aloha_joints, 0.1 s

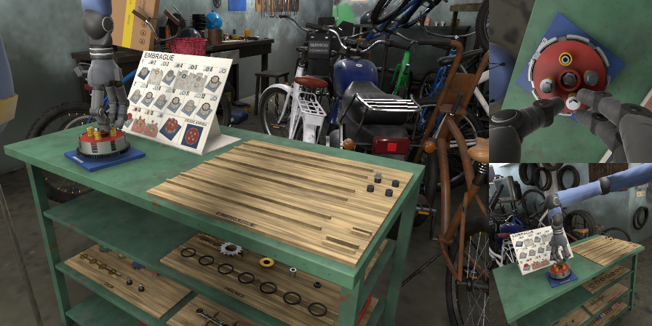R joints 82 9 -96 85 -82 -8 166, 748 121 106, 0 0 -100, 100 0 0, 16, tips 0 -20 176, 15 18 177, -15 18 178. Torso joints 784. Base. Camera -171 -511 403, 90 24 -37, 25 -97 0
[1.429, 0.157, -1.668, 1.492, -1.435, -0.138, 2.899, 0.10, 0.000, -0.020, 0.176, 0.015, 0.018, 0.177, -0.015, 0.018, 0.178, 0.784, 0.000, 0.000, 0.000]

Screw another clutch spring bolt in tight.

[1.433, 0.155, -1.673, 1.492, -1.433, -0.134, 2.901, 0.14, 0.000, -0.021, 0.176, 0.015, 0.022, 0.179, -0.015, 0.021, 0.178, 0.785, 0.000, 0.000, 0.000]
